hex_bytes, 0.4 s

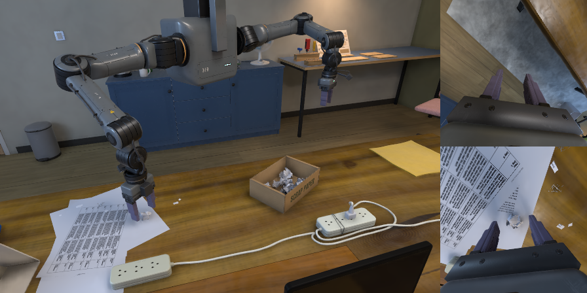R -280 591 721, 0 100 1, 52 -1 85, 64. L 507 447 1327, 0 100 0, -65 0 -76, 45. Base. Camera 624, -2 45 89, 100 4 0

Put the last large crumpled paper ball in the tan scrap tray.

7F080B8BA80080080052B80080080080080080084A800800800
